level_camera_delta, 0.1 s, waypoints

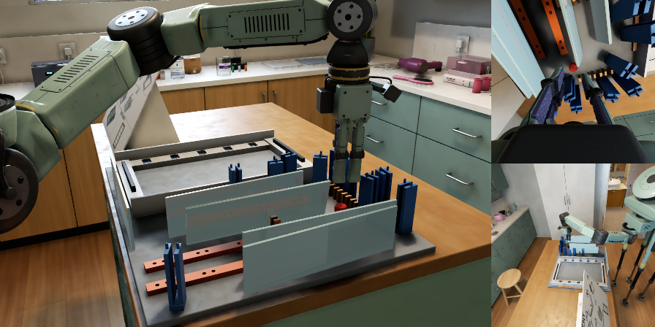R 158 290 702, 0 100 0, -9 0 100, 32. Base. Camera 405, -1 37 93, 100 3 0

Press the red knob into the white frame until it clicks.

R500540500500499500500 B500500500
